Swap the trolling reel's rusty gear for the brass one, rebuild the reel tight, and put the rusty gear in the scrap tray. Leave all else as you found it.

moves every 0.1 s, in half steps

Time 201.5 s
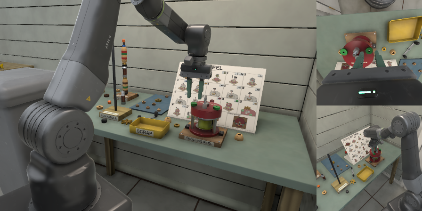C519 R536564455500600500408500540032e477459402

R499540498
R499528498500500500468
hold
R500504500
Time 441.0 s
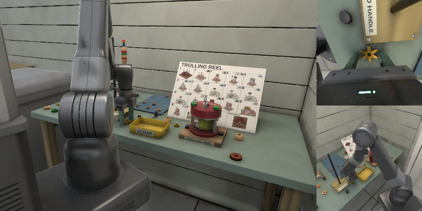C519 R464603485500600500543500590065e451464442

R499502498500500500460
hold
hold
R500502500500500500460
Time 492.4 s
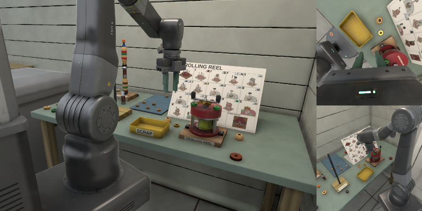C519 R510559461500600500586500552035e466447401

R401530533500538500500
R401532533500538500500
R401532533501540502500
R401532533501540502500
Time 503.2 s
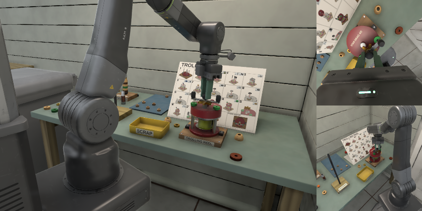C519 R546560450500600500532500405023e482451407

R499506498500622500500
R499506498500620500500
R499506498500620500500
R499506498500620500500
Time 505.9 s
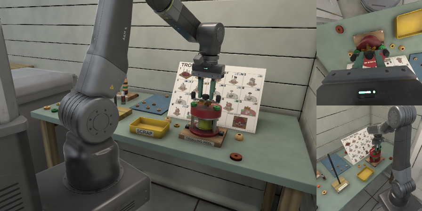C519 R546561450500600500415500552032e482451407

R497502499500454500500
R497502499500406500500
R500502500500390500500
R500502500500390500500
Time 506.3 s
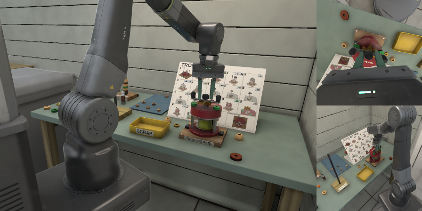C519 R546561450500600500400500500032e482451407

R500502500500388500500
R499500498500388500500
R500500500500388500500
R500500500500388500500
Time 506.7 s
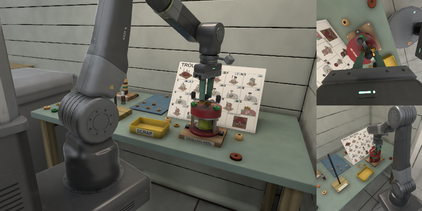C519 R546561450500600500433500426032e482451407

R500502500500390500500
R499502498500390500500
R499502498500388500500
R500500500500388500500
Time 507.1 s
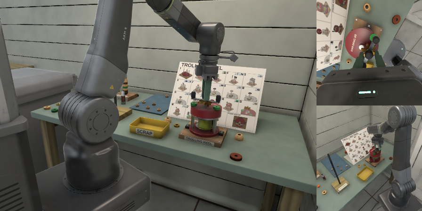C519 R546561450500600500511500401032e482451407

R500500500500388500500
R500502500500388500500
R500502500500390500500
R500502500499390498500
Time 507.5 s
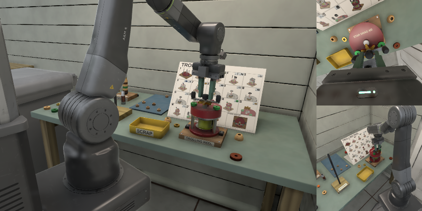C519 R546561450500600500581500441032e482451407

R499500498499388498500
R497500499500388500500
R500502500500388500500
R500502500500388500500
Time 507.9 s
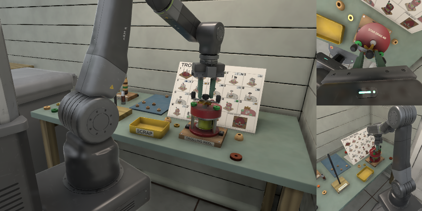C519 R546561450500600500598500522032e482451407

R500502500500390500500
R500500500500390500500
R500500500500388500500
R499502498500396500468
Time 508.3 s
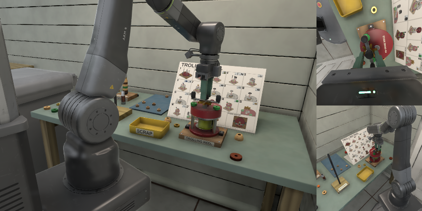C519 R546560450500600500558500581032e482451407

R499502498500432500500
R500502500500480500500
R500502500500540500500
R499502498500588500500
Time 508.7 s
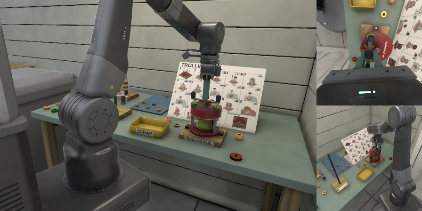C519 R546560450500600500527500596024e482451407

R499502498500608500500
R499502498500612500500
R499502498500612500500
R499502498500612500500
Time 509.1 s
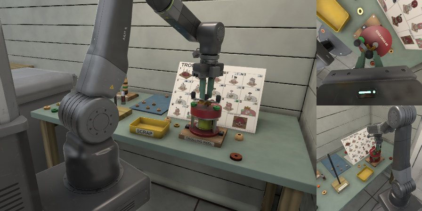C519 R546561450500600500592500539023e482451407

R499502498500612500500
R499502498500612500500
R499502498500612500500
R499502498500612500500
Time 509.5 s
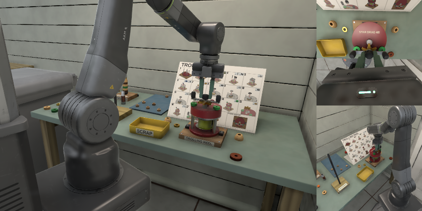C519 R546561450500600500590500457023e482451407

R499502498500612500500
R499502498500612500500
R499502498500612500500
R499502498500612500500
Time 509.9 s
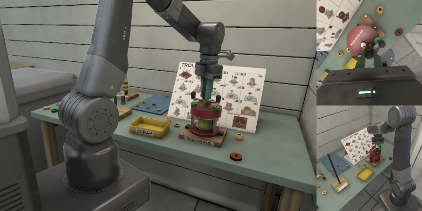C519 R546561450500600500538500407023e482451407

R499502498500612500500
R499502498500612500500
R499502498500612500500
R499502498500612500500
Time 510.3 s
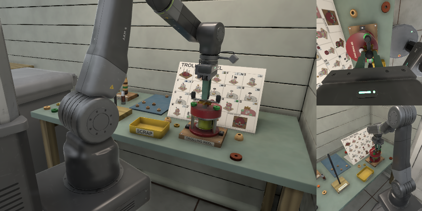C519 R546561450500600500447500415023e482451407

R499502498500612500500
R499502498500612500500
R499502498500612500500
R499502498500612500500
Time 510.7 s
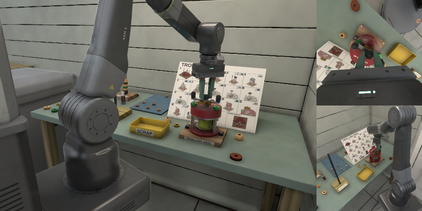C519 R546561450500600500404500473023e482451407

R499502498500612500500
R499502498500604500510
R499502498500566500509
R499502498500524500500
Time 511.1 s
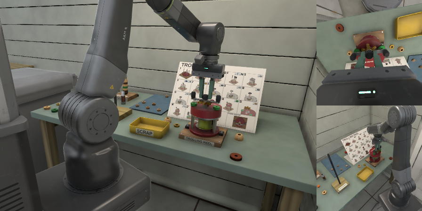C519 R546561450500600500414500551023e482451407

hold
hold
hold
hold
hold
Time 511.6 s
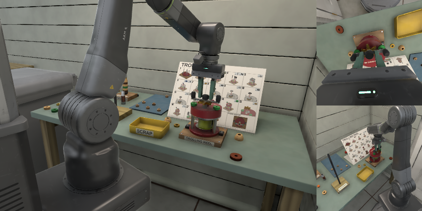C519 R546561450500600500415500552032e482451407

R498502501500454500500
R498502501500406500500
R500500500500390500500
R500500500500390500500
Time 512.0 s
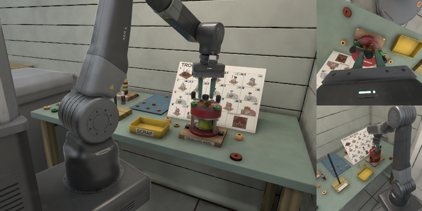C519 R546561450500600500400500490032e482451407

R500502500500388500500
R499502498500388500500
R499502498500388500500
R500502500500388500500
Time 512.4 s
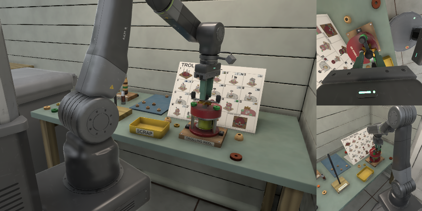C519 R546561450500600500441500419032e482451407

R500502500500388500500
R499502498500390500500
R499502498500390500500
R500502500500388500500
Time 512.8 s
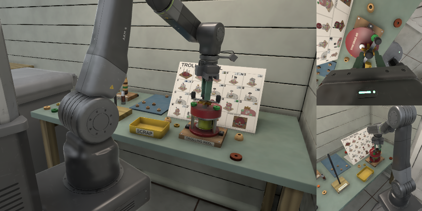C519 R546561450500600500521500402032e482451407

R500500500500388500500
R500500500500388500500
R500502500499388498500
R499502498499390498500
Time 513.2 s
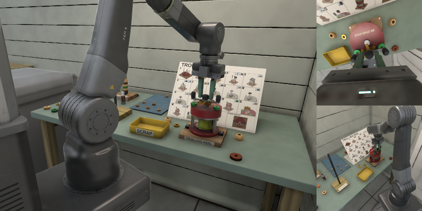C519 R546561450500600500587500451032e482451407

R497502499500390500500
R500502500500388500500
R500502500500388500500
R499502498500388500500
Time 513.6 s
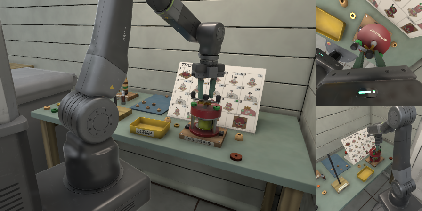C519 R546561450500600500595500532032e482451407

R499502498500388500500
R500500500500390500500
R500500500500390500500
R500502500500396500468
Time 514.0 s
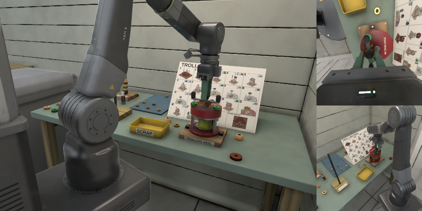C519 R546561450500600500541500591032e482451407

R500502500500432500500
R499502498500480500500
R499502498500540500500
R500502500500586500500
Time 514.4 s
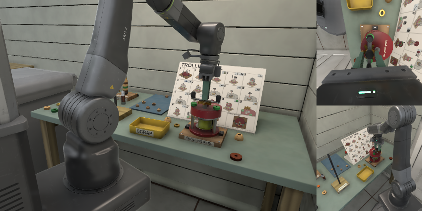C519 R546561450500600500534500594032e482451408

R498502501499608498500
R498502501499612498500
R497502499500612500500
R499502498500612500500
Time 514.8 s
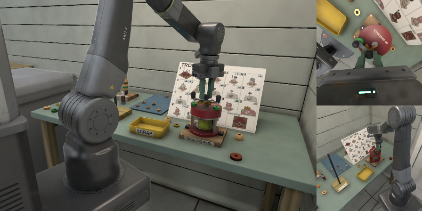C519 R546561450500600500596500529024e482451408

R499502498500612500500
R499502498500612500500
R500502500500612500500
R500502500500612500500
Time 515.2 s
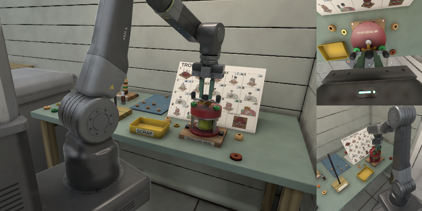C519 R546561450499600500585500447024e482451408

R500502500500612500500
R500502500499612498500
R500502500499612498500
R499502498499612498500
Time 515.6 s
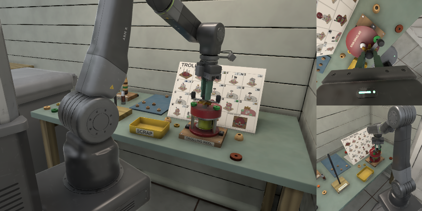C519 R546561450500600500528500404024e482451408

R499502498499612498500
R499502498500612500500
R499502498500612500500
R499502498500612500500
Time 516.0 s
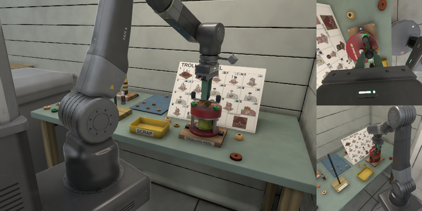C519 R546561450500600500438500422024e482451408

R499502498500612500500
R499502498500612500500
R499502498500612500500
R499502498500612500500
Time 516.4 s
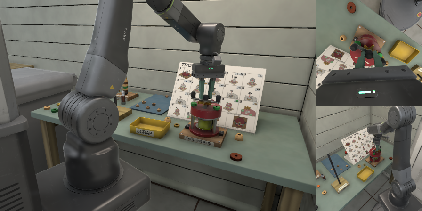C519 R546561450500600500400500494024e482451408

R499502498500612500500
R499502498500604500510
R499500498500566500509
hold
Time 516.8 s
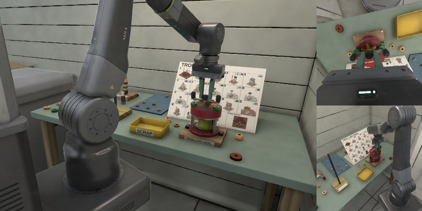C519 R546561450500600500414500551024e482451408

R499500498500504500500
hold
hold
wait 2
R498502501500452500500
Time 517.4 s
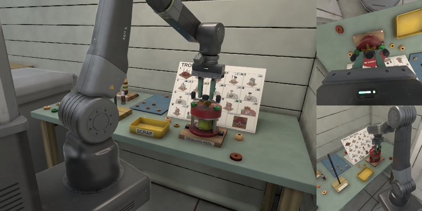C519 R546561450500600500415500553033e482451407

R498502501500406500500
R500502500500390500500
R500502500500390500500
R499502498500388500500
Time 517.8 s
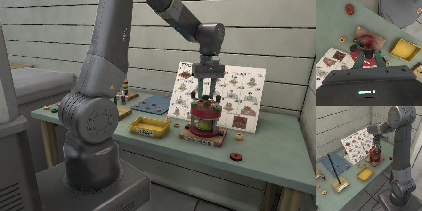C519 R546561450500600500402500480033e482451408

R499502498500388500500
R500502500500388500500
R500502500500390500500
R500502500500390500500
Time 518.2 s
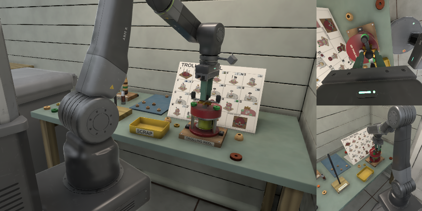C519 R546561450500600500450500413033e482451408

R499502498500388500500
R499502498500388500500
R500500500500388500500
R500500500500388500500
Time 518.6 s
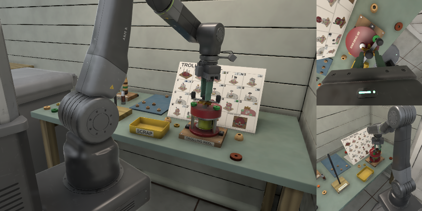C519 R546561450500600500531500405033e482451408

R500502500500388500500
R499502498500390500500
R499502498500390500500
R500502500500388500500
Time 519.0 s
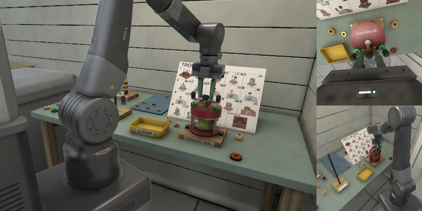C519 R546561450500600500591500459033e482451408

R500502500500388500500
R498502501500388500500
R497500499500388500500
R499500498500390500500
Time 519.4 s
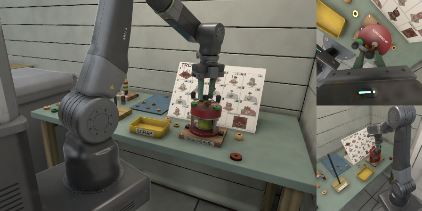C519 R546561450500600500591500542033e482451408

R500502500500390500500
R500502500500388500500
R500502500500396500467
R499502498500432500500
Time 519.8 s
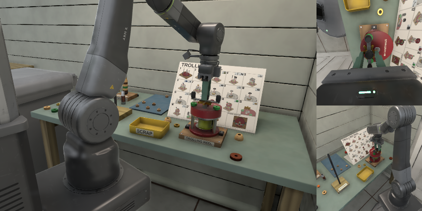C519 R546561450500600500541500591033e482451408

R500502500500480500500
R500500500502540499500
R500502500502588499500
R499502498500608500500
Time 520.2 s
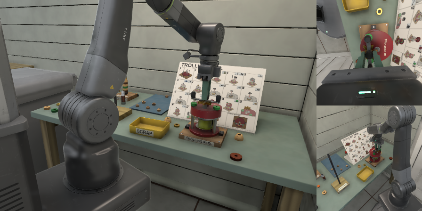C519 R546561450500600500552500586024e482451408

R499502498500612500500
R499502498500612500500
R499502498500612500500
R499502498500612500500
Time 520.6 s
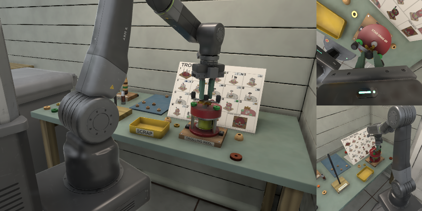C519 R546561450500600500598500518024e482451408

R499502498500612500500
R499502498500612500500
R499502498500612500500
R499502498500612500500
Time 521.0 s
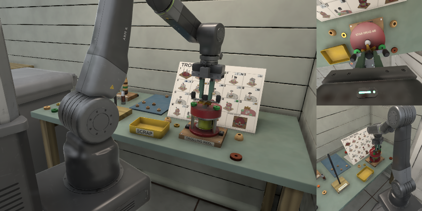C519 R546561450500600500579500439024e482451408

R499502498500612500500
R499502498500612500500
R499502498500612500500
R497502499500612500500
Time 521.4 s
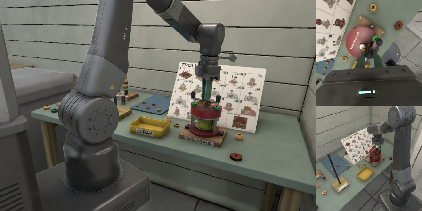C519 R546561450500600500507500400024e482451408

R497502499500612500500
R497502499500612500500
R497502499500612500500
R497502499500612500500
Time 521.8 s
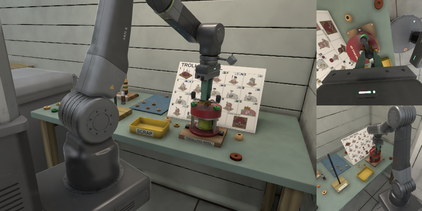C519 R546561450500600500430500428024e482451408

R497502499500612500500
R497502499500612500500
R498502501500612500500
R500502500500612500500
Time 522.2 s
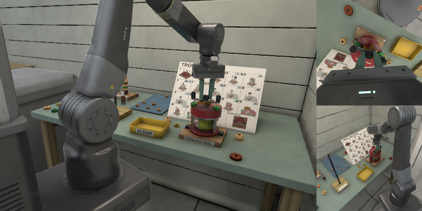C519 R546561450500600500400500505024e482451408

R500502500500604500510
R500502500500566500509
R500502500500524500500
hold
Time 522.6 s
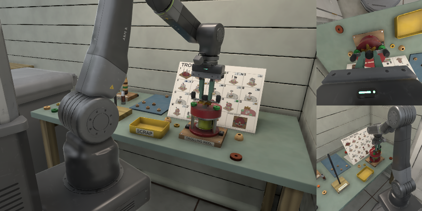C519 R546561450500600500415500552024e482451408

hold
hold
R497500499
hold
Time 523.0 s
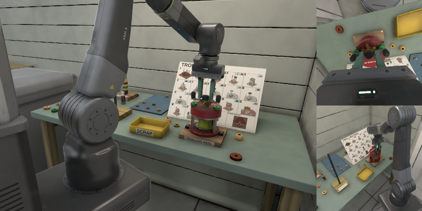C519 R546561450500600500415500552033e482451408

hold
hold
R500502500500454500500
R500502500500406500500
R500502500500390500500
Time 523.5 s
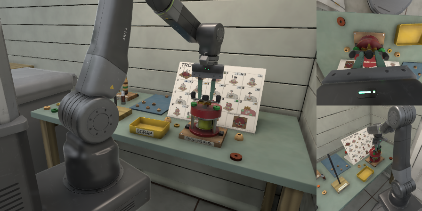C519 R546561450500600500402500521033e482451408

R499502498500390500500
R499502498500388500500
R500502500500388500500
R500502500500388500500
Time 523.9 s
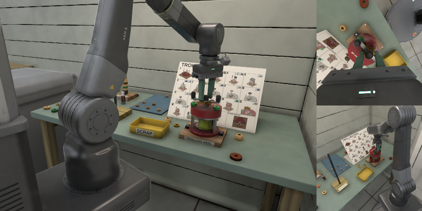C519 R546561450500600500419500441033e482451408

R499502498500388500500
R499500498500390500500
R500500500500390500500
R500502500500388500500
